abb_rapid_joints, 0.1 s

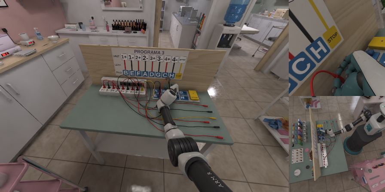R joints 52 -1 42 -58 -30 137, 806 -264 64, 88 22 -42, 24 -97 0, 0, tips 16 37 105, 18 57 108, 7 46 62, -10 44 55, -22 42 50. Torso joints 244. Base. Head -6 35. Camera 143 -12 567, 74 -8 -67, -10 -99 1
MoveAbsJ [51.8,-1.0,41.5,-57.6,-30.5,136.8], vmax, fine, tool0;
g_MoveTo 0.0;
Set_thumb [16.3,36.8,104.9];
Set_index [18.4,56.9,107.8];
Set_middle [6.8,45.7,61.7];
Set_ring [-10.2,43.6,55.4];
Set_little [-22.0,41.9,50.4];
Set_torso [244.0];
Set_base [0.0,0.0,0.0];
Set_head [-5.8,34.6];

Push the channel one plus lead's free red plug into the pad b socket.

MoveAbsJ [53.4,-1.3,39.3,-56.3,-31.6,134.6], vmax, fine, tool0;
Set_thumb [19.0,49.8,97.8];
Set_index [21.5,43.9,99.8];
Set_middle [6.8,45.7,61.8];
Set_ring [-10.4,43.8,55.2];
Set_little [-21.5,41.8,50.5];
